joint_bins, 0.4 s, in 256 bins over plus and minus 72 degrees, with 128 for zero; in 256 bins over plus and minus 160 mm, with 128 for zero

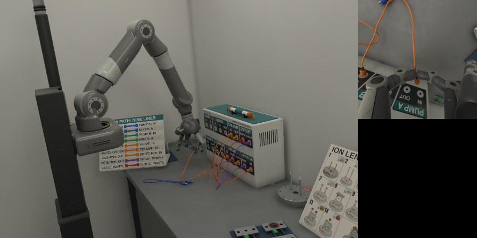R joints -10 40 2 118 -24 18 -83, 558 77 99, 15 -4 -99, -31 95 -9, 0, tips 0 -14 158, 30 117 164, 0 8 160, -30 111 167. Torso joints 961. Base. Camera -117 -1414 689, 36 90 -25, 91 -39 -11

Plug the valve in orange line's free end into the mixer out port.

120 115 112 124 119 157 129 0 128 128 128 128 126 129 128 128 128 128 129 128 128 128 128 128
